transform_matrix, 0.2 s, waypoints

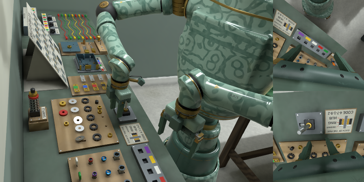R 380 -208 53, 0 -1 -100, 24 97 -1, 47. L 407 91 145, 0 0 -100, 1 100 0, 110. Base. Camera 935 341 688, -64 -53 -56, -71 69 15
right matrix: -0.972 0.235 -0.004 0.380 0.235 0.972 -0.005 -0.208 0.003 -0.006 -1.000 0.053; gripper: 0.047
left matrix: -1.000 0.008 0.000 0.407 0.008 1.000 -0.003 0.091 0.000 -0.003 -1.000 0.145; gripper: 0.110
base: 0.000 0.000 0.000

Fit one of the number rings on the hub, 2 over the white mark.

right matrix: -0.994 -0.109 -0.003 0.414 -0.109 0.994 -0.006 -0.199 0.004 -0.006 -1.000 0.057; gripper: 0.042
